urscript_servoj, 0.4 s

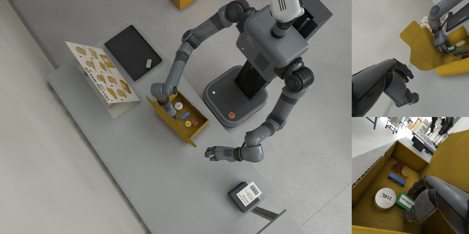R joints 39 25 -31 82 68 -77 -47, 603 -59 21, 0 0 -100, 12 99 0, 36, tips 17 18 124, 26 70 125, 6 70 124, -14 42 56. L joints 15 20 13 122 49 -86 -31, 576 270 194, 35 -9 -93, -68 66 -32, 40, tips 17 -19 123, 26 -75 125, 6 -75 125, -13 -40 67. Torso joints 614. Base. Camera 792 248 1511, -13 -18 -97, -81 58 0
servoj([0.6809, 0.4396, -0.5398, 1.4375, 1.1904, -1.3371, -0.8201]) # right
rq_move(160) # right
set_thumb([0.017, 0.018, 0.124]) # right
set_index([0.026, 0.070, 0.125]) # right
set_middle([0.006, 0.070, 0.124]) # right
set_ring([-0.014, 0.042, 0.056]) # right
servoj([0.2610, 0.3553, 0.2262, 2.1243, 0.8539, -1.4993, -0.5384]) # left
rq_move(148) # left
set_thumb([0.017, -0.019, 0.123]) # left
set_index([0.026, -0.075, 0.125]) # left
set_middle([0.006, -0.075, 0.125]) # left
set_ring([-0.013, -0.040, 0.067]) # left
set_torso([0.614])
set_base([0.000, 0.000, 0.0000])

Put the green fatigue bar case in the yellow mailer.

servoj([0.6817, 0.4376, -0.5418, 1.4318, 1.1899, -1.3367, -0.8210]) # right
rq_move(126) # right
set_thumb([0.017, 0.013, 0.124]) # right
set_index([0.027, 0.079, 0.125]) # right
set_middle([0.006, 0.078, 0.124]) # right
set_ring([-0.014, 0.041, 0.060]) # right
servoj([0.2617, 0.3556, 0.2262, 2.1233, 0.8541, -1.4992, -0.5385]) # left
rq_move(147) # left
set_thumb([0.017, -0.018, 0.124]) # left
set_middle([0.006, -0.075, 0.124]) # left
set_base([0.000, 0.000, -0.0001])
